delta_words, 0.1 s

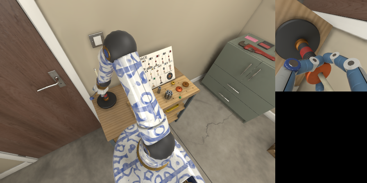R -273 704 503, -37 87 32, -42 -47 78, 36, tips 0 -2 143, 9 7 147, -58 30 148. Base. Head -29 54. Camera 867, 0 81 58, 100 0 0

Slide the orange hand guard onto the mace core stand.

R down 1 tipaway 0 open 9t500489500i500497499m496502501 B500500500 E500500
